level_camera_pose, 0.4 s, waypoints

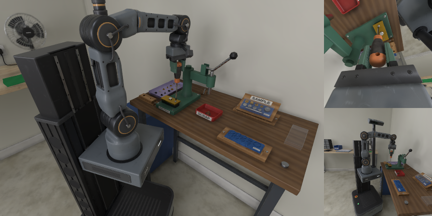R 68 273 780, 0 100 1, -85 1 -53, 33. Base. Camera 1345, -1 53 85, 100 1 0
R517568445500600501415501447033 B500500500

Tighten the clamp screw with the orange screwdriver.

R517568446500600501497501400000
